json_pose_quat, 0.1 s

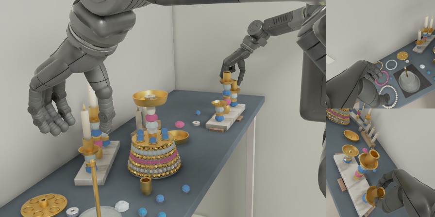R 381 -610 120, 0 0 -100, 88 47 0, 22, tips 15 28 124, 24 65 125, 7 64 125, -10 42 56, -22 41 51. L 327 433 337, 0 -20 -98, -100 0 -1, 47, tips 15 -16 124, 21 -78 126, 4 -78 125, -12 -78 122, -27 -80 109. Base. Camera 13 841 518, 40 -86 -32, -91 -41 -5
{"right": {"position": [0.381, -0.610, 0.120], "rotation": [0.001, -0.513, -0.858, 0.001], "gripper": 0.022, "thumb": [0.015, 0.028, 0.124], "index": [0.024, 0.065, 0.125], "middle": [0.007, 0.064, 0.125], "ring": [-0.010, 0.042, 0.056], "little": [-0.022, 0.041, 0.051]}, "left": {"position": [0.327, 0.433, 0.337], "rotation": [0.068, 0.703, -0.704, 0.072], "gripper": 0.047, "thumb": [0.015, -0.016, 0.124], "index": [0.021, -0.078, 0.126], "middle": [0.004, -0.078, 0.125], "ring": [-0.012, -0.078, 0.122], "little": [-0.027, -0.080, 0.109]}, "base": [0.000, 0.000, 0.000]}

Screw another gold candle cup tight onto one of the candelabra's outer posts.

{"right": {"rotation": [0.001, -0.535, -0.845, 0.000], "gripper": 0.007, "thumb": [0.017, 0.044, 0.120], "index": [0.022, 0.057, 0.123], "middle": [0.006, 0.058, 0.122], "ring": [-0.011, 0.042, 0.056]}, "left": {"rotation": [0.069, 0.703, -0.704, 0.072], "gripper": 0.048, "thumb": [0.015, -0.015, 0.124]}}
